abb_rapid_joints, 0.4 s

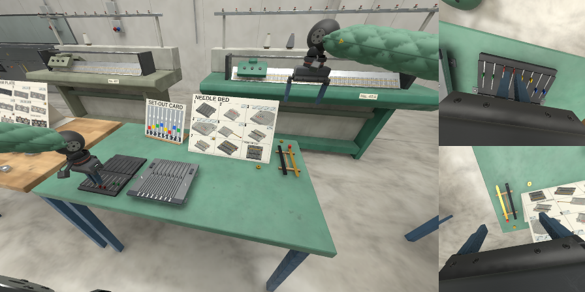R joints 108 41 -92 95 -76 98 -125, 802 -184 370, 0 0 -100, 0 100 0, 110. L joints 6 115 -37 123 98 -52 21, 470 635 63, 0 -1 -100, 0 100 -1, 12. Torso joints 667. Base. Head 12 37. Camera 145 21 590, 78 16 -60, 20 -98 0
T_ROB_R: MoveAbsJ [108.1,41.0,-91.9,95.2,-75.7,98.4,-125.0], vmax, fine, tool0;
T_ROB_R: g_MoveTo 110.0;
T_ROB_L: MoveAbsJ [6.1,115.1,-36.8,123.1,97.9,-51.9,20.8], vmax, fine, tool0;
T_ROB_L: g_MoveTo 11.8;
Set_torso [666.5];
Set_base [0.0,0.0,0.0];
Set_head [11.6,36.6];

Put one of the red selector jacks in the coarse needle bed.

T_ROB_R: MoveAbsJ [108.1,41.1,-91.9,95.2,-75.7,98.4,-125.0], vmax, fine, tool0;
T_ROB_L: MoveAbsJ [6.8,113.5,-38.0,122.7,95.6,-52.4,21.6], vmax, fine, tool0;
Set_base [0.0,-0.1,0.0];
